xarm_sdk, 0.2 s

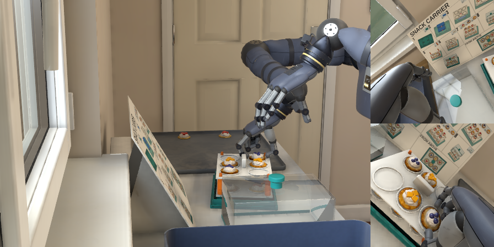R 492 33 862, 0 1 -100, 100 -9 0, 30, tips 16 16 108, 17 78 108, 6 45 64, -10 41 58, -21 42 52. L 534 320 1052, 0 0 -100, -100 0 0, 96, tips 15 12 123, 21 -106 124, 4 -106 125, -13 -107 122, -28 -104 102. Base. Camera 1061 1617 1411, -21 -94 -26, -98 22 0
right.set_servo_cartesian([492.0, 33.0, 862.4, 179.8, -0.3, 84.7])
right.set_gripper_position(264)
right.move_thumb(15.6, 16.2, 108.5)
right.move_index(16.5, 77.6, 107.8)
right.move_middle(6.3, 44.5, 64.3)
right.move_ring(-9.6, 41.1, 57.7)
right.move_little(-21.4, 41.5, 52.3)
left.set_servo_cartesian([534.0, 320.3, 1051.9, 179.9, 0.0, -89.9])
left.set_gripper_position(850)
left.move_thumb(15.1, 12.0, 123.1)
left.move_index(21.1, -105.7, 124.2)
left.move_middle(4.0, -106.2, 125.3)
left.move_ring(-12.5, -106.9, 121.6)
left.move_little(-28.1, -104.4, 102.2)
base.move(0.0, 0.0, 0.0)

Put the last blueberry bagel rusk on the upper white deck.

right.set_servo_cartesian([491.3, 32.5, 874.2, 179.9, -0.3, 84.6])
right.set_gripper_position(345)
right.move_thumb(14.6, 8.2, 114.5)
right.move_index(15.5, 81.6, 112.8)
right.move_middle(6.3, 43.5, 69.3)
right.move_ring(-9.7, 41.1, 59.7)
right.move_little(-20.7, 41.1, 52.6)
left.set_servo_cartesian([534.2, 320.3, 1051.8, 179.9, 0.0, -89.9])
base.move(0.1, 0.0, 0.0)
